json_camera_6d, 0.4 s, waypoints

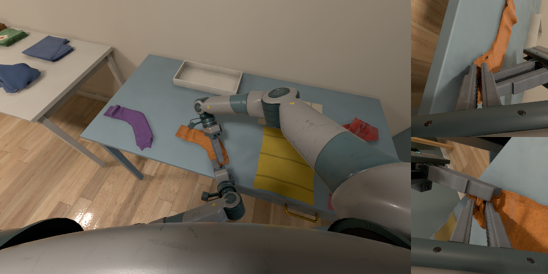R 69 104 783, 30 94 17, -25 -10 96, 21. L 43 124 788, -19 -41 89, -21 -87 -45, 8. Base. Head 0 58. Camera 1583, 0 -53 -85
{"right": {"position": [0.069, 0.104, 0.783], "rotation": [-0.921, 0.330, -0.205, -0.249, -0.097, 0.964], "gripper": 0.021}, "left": {"position": [0.043, 0.124, 0.788], "rotation": [-0.958, 0.274, -0.080, -0.211, -0.868, -0.449], "gripper": 0.008}, "base": [0.000, 0.000, 0.000], "head": [0.000, 1.011]}

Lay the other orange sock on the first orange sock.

{"right": {"position": [0.061, 0.080, 0.780], "rotation": [-0.921, 0.330, -0.206, -0.251, -0.100, 0.963], "gripper": 0.021}, "left": {"position": [0.043, 0.127, 0.789], "rotation": [-0.958, 0.275, -0.079, -0.212, -0.868, -0.449], "gripper": 0.005}, "base": [0.000, 0.000, 0.000], "head": [0.002, 1.011]}
